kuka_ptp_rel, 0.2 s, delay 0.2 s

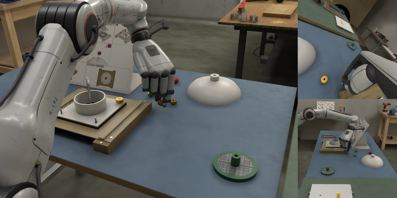R joints -13 51 53 -72 130 90, 694 34 57, 0 1 -100, -57 -82 -1, 6, tips 22 46 176, 23 86 178, 9 63 92, -14 58 81, -31 58 74. Torso joints 416. Base. Camera -95 -347 526, 78 42 -47, 46 -89 -4

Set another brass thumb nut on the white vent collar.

PTP_REL {A1 -2.22, A2 -6.62, A3 6.52, A4 -0.41, A5 0.33, A6 -0.10}
GRIP(0.0)
SET_ring({ring_x -0.4, ring_y 1.4, ring_z -0.5})
